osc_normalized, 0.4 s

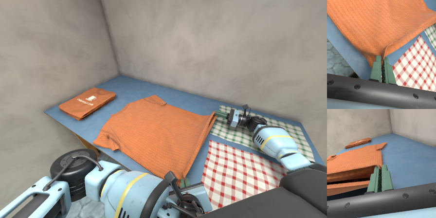R 603 -471 876, 73 68 -9, 68 -73 -2, 4. L 294 -130 882, 60 -29 -74, -7 -95 30, 4. Base. Head -14 40. Camera 187 -21 1342, 74 -19 -64, -25 -97 0

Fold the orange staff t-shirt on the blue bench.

[-0.047, -0.029, -0.005, 0.016, 0.007, 0.006, 0.89, -0.060, -0.038, -0.056, -0.061, 0.069, -0.027, 0.89, 0.000, 0.000, 0.000, 0.000, 0.000]
